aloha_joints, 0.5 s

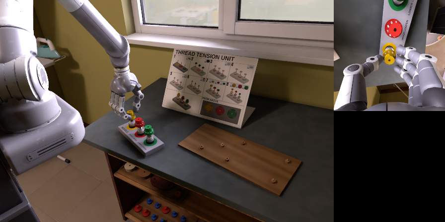R joints -60 40 -43 129 46 38 144, 438 149 866, 0 0 -100, -100 1 0, 34, tips 0 -29 176, 30 25 177, 0 28 178, -30 25 178. Torso joints 800. Camera -31 -678 1406, 54 66 -51, 74 -67 -9
[-1.052, 0.703, -0.758, 2.248, 0.806, 0.659, 2.515, 0.22, 0.000, -0.029, 0.176, 0.030, 0.025, 0.177, 0.000, 0.028, 0.178, -0.030, 0.025, 0.178, 0.800]

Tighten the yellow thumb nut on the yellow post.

[-0.856, 0.607, -0.530, 2.249, 0.578, 0.525, 1.799, 0.22, 0.000, -0.029, 0.176, 0.030, 0.027, 0.178, 0.000, 0.027, 0.178, -0.030, 0.027, 0.178, 0.800]
